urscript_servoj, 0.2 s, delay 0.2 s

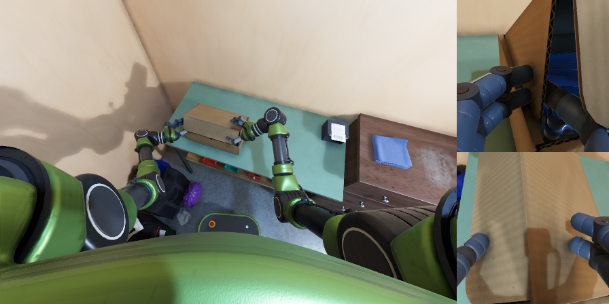R joints -8 12 91 52 -107 11, 565 23 952, 43 71 -56, 90 -28 33, 71, tips 0 -48 145, 12 41 147, -12 40 147. L joints 30 18 54 77 -100 -13, 631 275 888, 82 -54 -20, -55 -83 -1, 0, tips 0 8 145, 12 -7 145, -12 -7 146. Torso joints 677. Base. Camera 95 6 1661, 44 3 -90, 7 -100 0
servoj([-0.1419, 0.2064, 1.5949, 0.9028, -1.8624, 0.1969]) # right
rq_move(111) # right
set_thumb([0.000, -0.048, 0.145]) # right
set_index([0.012, 0.041, 0.147]) # right
set_middle([-0.012, 0.040, 0.147]) # right
servoj([0.5215, 0.3170, 0.9460, 1.3421, -1.7484, -0.2242]) # left
rq_move(255) # left
set_thumb([0.000, 0.008, 0.145]) # left
set_index([0.012, -0.007, 0.145]) # left
set_middle([-0.012, -0.007, 0.146]) # left
set_torso([0.677])
set_base([0.000, 0.000, 0.0000])

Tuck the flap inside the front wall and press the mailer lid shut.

servoj([-0.1544, 0.1784, 1.6189, 0.8349, -1.7956, 0.1312]) # right
rq_move(150) # right
set_thumb([0.000, -0.041, 0.145]) # right
set_index([0.012, 0.038, 0.147]) # right
set_middle([-0.012, 0.037, 0.146]) # right
servoj([0.5221, 0.3180, 0.9518, 1.3366, -1.7576, -0.2061]) # left
rq_move(254) # left
set_thumb([0.000, -0.015, 0.131]) # left
set_index([0.012, 0.005, 0.141]) # left
set_middle([-0.012, 0.010, 0.138]) # left
set_base([0.000, 0.000, -0.0002])
